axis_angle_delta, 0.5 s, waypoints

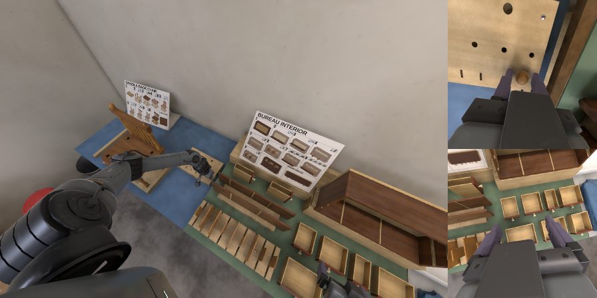R 410 -248 386, 60 -3 -80, 19 -97 18, 94. L 417 416 49, 17 4 -98, 26 -97 0, 42. Base. Head 46 57. Camera 209 50 996, 38 39 -84, 72 -69 0

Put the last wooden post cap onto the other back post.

left position: 0.0 0.0 0.0; gripper: 0.0
head: 0.1 0.0
